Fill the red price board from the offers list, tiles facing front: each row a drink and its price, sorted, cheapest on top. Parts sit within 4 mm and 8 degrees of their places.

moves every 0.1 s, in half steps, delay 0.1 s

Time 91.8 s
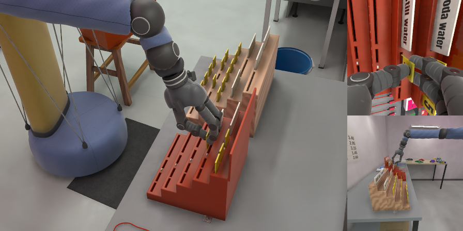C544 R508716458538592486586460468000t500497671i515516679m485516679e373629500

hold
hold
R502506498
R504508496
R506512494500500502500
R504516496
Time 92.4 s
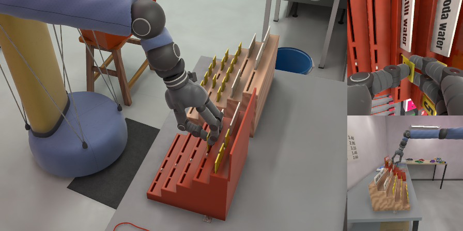C544 R508716458538591486586460468000t500497671i515516679m485516679e374630501

R504518498
R502516498
R502514498
R502514498
R502516498
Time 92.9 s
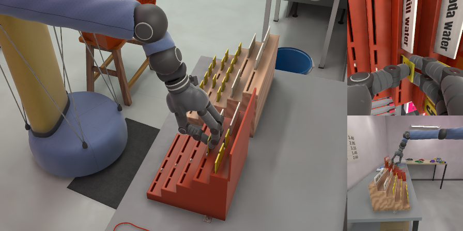C544 R508719457537592486586460468000t500497671i515516679m485516679e375631501

R502516498
R502518498
R502514498
hold
hold
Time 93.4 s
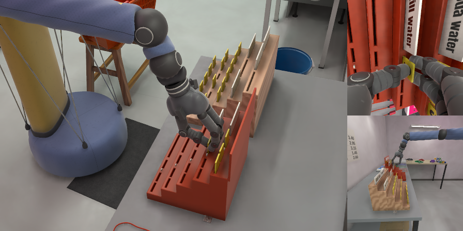C544 R508722457537592486586460468000t500497671i515516679m485516679e375631501

Rt500492505i500506499m500506499
Rt500491505i500505499m500505499
Rt500489506i500505499m500505499
Rt500492504i500507500m500507500
Rt500499501i500507500m500507500
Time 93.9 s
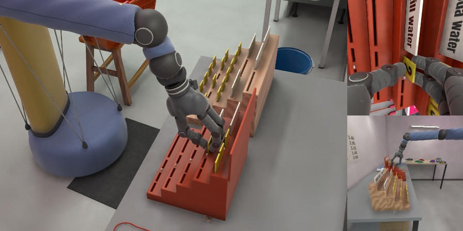C544 R508722457537592486586460468011t500487676i515521678m485521678e375631501

Rt500503499i500504500m500504500
Rt500504498
Rt500503499
hold
hold
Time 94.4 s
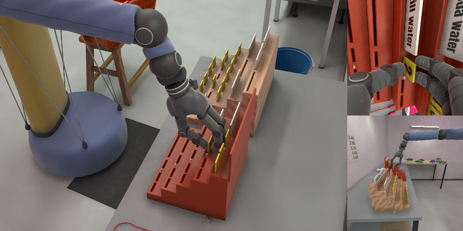C544 R508722457537592486586460468014t500490676i515526678m485526678e375631501

R502500498
R502492498e484486499
R502476498e484482499
R502460500
R497456510
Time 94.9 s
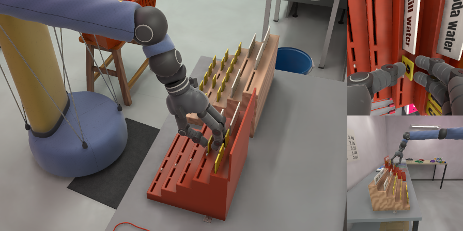C544 R508718457537592486586460468014t500490676i515526678m485526678e374629501

R490462523
R486480545
R485502567502500502500
R491522586
R497530594e472508494
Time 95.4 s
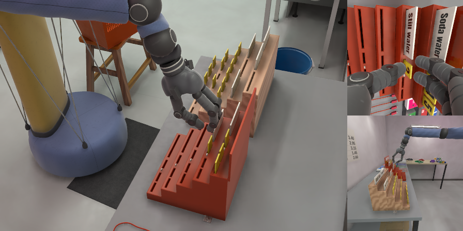C544 R505711467537592486586460468014t500490676i515526678m485526678e369628500

R498536598e478502496
R500534598502500502500
R502534598
R502532598
R500536596
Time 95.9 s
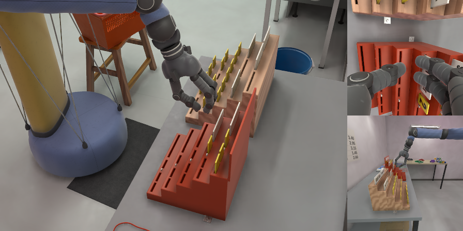C544 R504719495536592486586461467014t500490676i515526678m485526678e368630499

R502534596e506500500
R509534591502498502500e518492503
R513536585
R517542568
R516546545
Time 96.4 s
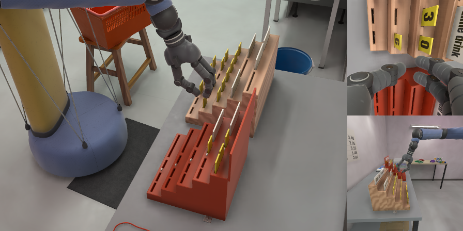C544 R505728519535592486587462468014t500490676i515526678m485526678e375630501

R514550523
R507550507502500500500
R504546498
R502540498
R502530498
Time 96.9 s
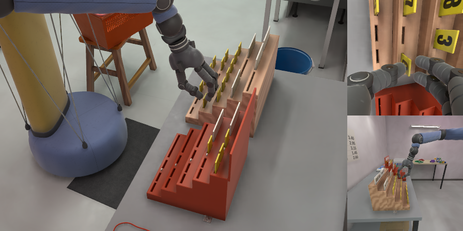C544 R507739524535593487587463468014t500490676i515526678m485526678e380633502

R500518498
R500510498
hold
hold
Rt500510494i500494501m500494501
Ri500495501m500495501
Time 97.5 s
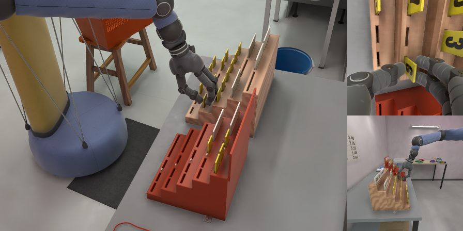C544 R507742524535593487587462468013t500490676i515526678m485526678e380634502

Rt500508495i500494501m500494501
Ri500493499m500493499
Rt500503499i500492499m500492499
Ri500492499m500492499
Rt500504500i500492499m500492499
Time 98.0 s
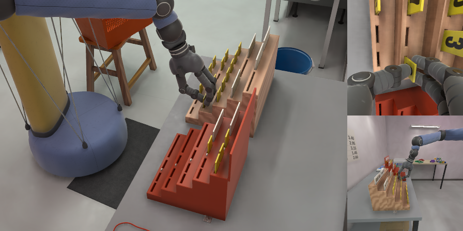C544 R507741524535593487587462468000t500498671i515519679m485519679e380634502

Ri500491498m500491498
Rt500506499i500489497m500489497
Rt500506497i500488496m500488496
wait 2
R502502498
R502494498e486490497
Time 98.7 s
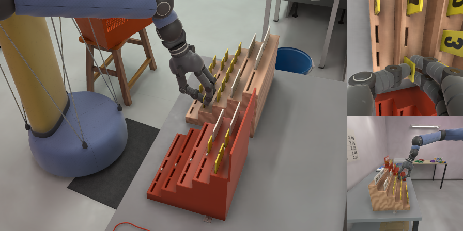C544 R507741524535593487587462468000t500498673i515517680m485517680e379634502

R500478498e482486497
R498460498e478482496
R493448493e474482496
R487442485
R479450464
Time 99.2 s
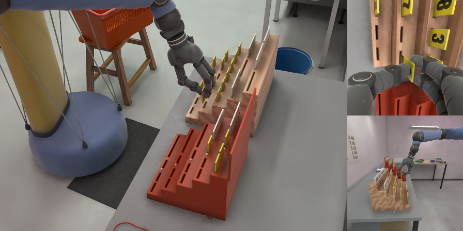C544 R506729523536593487587462468000t500497673i515517680m485517680e376630501

R477460440
R481468414500500500500
R486472395e443504489
R491476387e452502492
R495476385e462498495
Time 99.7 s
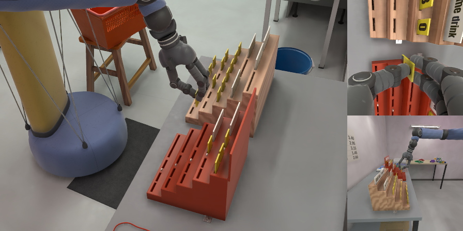C544 R501719502536592487587462468000t500497673i515517680m485517680e365630499

R495476385498500498500e466502495
R495474383e468502495
R493476385e474496498
R495476385
R497474385498502498500
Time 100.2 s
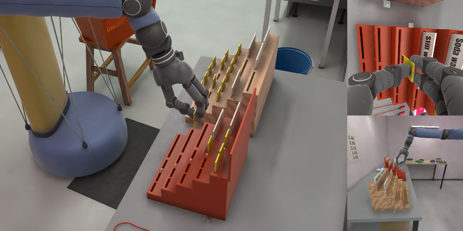C544 R499712472537592487586461468000t500497673i515517680m485517680e362630499

R499476388
R502486398
R509498416
R515516443
R519530465e510500501
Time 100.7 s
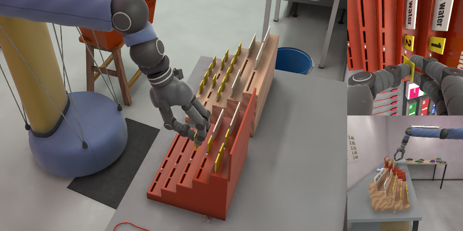C544 R500708448538592487586460468000t500497673i515517680m485517680e369629500

R520540481e502504500
R519538491e498504500
R512532495498500500500
R508516497
R504510498
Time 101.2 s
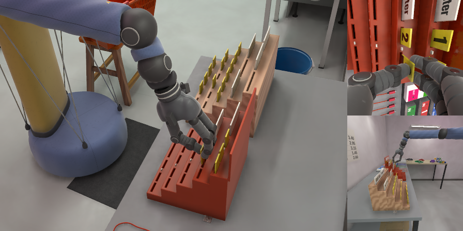C544 R503716446538592486586460468000t500497673i515517680m485517680e373629500

hold
R502504498
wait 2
R502506498500500502500
R504508498502500504500
R504508498504500506500
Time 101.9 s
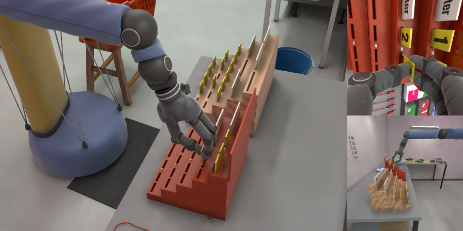C544 R503716446538592486586460468000t500497673i515517680m485517680e373629500

R504508498
R504506496
R502508496500500502500
R502510498
R502514498
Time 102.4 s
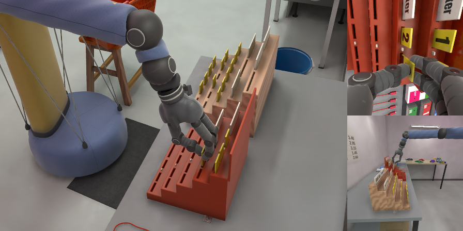C544 R504717445535593487587463468000t500497673i515517680m485517680e377629501

R502514498
R502516498
R502516498
R502516498
R502514498
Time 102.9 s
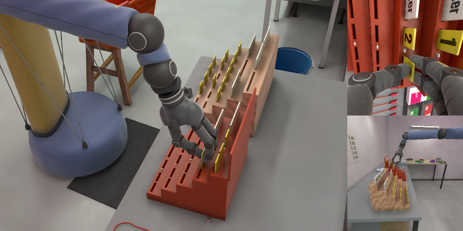C544 R503720445534593487587463468000t500497673i515517680m485517680e378630501

R502516498
hold
R502508498
hold
hold
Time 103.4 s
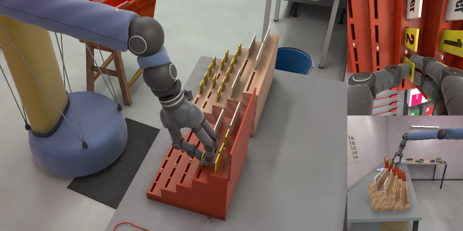C544 R504721445535593487587463468000t500497673i515517680m485517680e377631501

Rt500492504i500506500m500506500
Rt500487506i500505499m500505499
Rt500484507i500505499m500505499
R502506498t500493502i500506499m500506499
Rt500502499
Rt500506497
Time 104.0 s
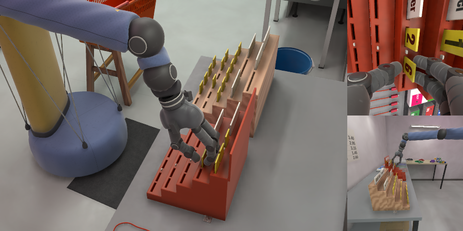C544 R503722445535593487587463468018t500485678i515525679m485525679e377631501

Rt500505498
hold
Rt500502499
hold
hold
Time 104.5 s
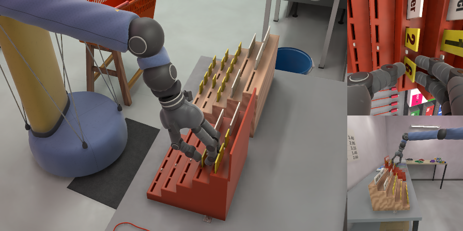C544 R503722445535593487587463468013t500490676i515526679m485526679e377631501

R502498498
R502490498
R502476498
R502462500
R499454510
